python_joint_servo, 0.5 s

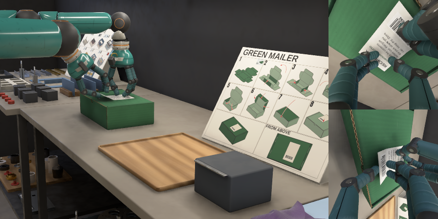R joints 104 2 -75 61 50 -83 85, 565 177 101, 62 -2 -79, 79 -2 62, 13, tips 0 -16 146, 12 14 146, -12 14 147. L joints 98 36 -71 43 89 -90 -26, 645 183 92, 2 0 -100, -60 80 -1, 18, tips 0 19 146, 12 -16 147, -12 -17 146. Torso joints 465. Base. Camera -10 -1194 385, 50 83 -23, 86 -51 1
right.servo_j([1.823, 0.040, -1.311, 1.072, 0.874, -1.443, 1.487])
right.gripper.move(0.013)
right.move_thumb(0.000, -0.016, 0.146)
right.move_index(0.012, 0.014, 0.146)
right.move_middle(-0.012, 0.014, 0.147)
left.servo_j([1.708, 0.627, -1.245, 0.749, 1.557, -1.572, -0.448])
left.gripper.move(0.018)
left.move_thumb(0.000, 0.019, 0.146)
left.move_index(0.012, -0.016, 0.147)
left.move_middle(-0.012, -0.017, 0.146)
torso.move(0.465)
base.move(0.000, 0.000, 0.000)

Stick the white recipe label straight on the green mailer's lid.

right.servo_j([1.826, 0.046, -1.307, 1.100, 0.876, -1.460, 1.499])
right.move_thumb(0.000, -0.016, 0.145)
left.servo_j([1.696, 0.625, -1.247, 0.747, 1.554, -1.555, -0.452])
left.gripper.move(0.021)
left.move_thumb(0.000, 0.019, 0.147)
left.move_index(0.012, -0.018, 0.147)
